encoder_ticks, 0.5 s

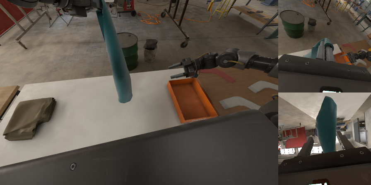R joints 83 74 -102 105 -22 35 53, 498 -312 336, 22 86 -46, -97 21 -8, 70. L joints 110 28 -67 116 -71 -22 -29, 573 32 665, 71 -56 -42, -55 -82 16, 3. Torso joints 916. Base. Head -12 58. Camera 118 -15 778, 52 -11 -85, -21 -98 0
2991,2891,883,3242,1793,2445,2651,70,3300,2368,1284,3370,1244,1800,1715,3,916,0,0,2048,1912,2707

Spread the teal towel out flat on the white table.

2991,2891,883,3242,1793,2444,2651,70,3299,2369,1284,3370,1244,1801,1716,0,916,0,0,2048,1913,2707
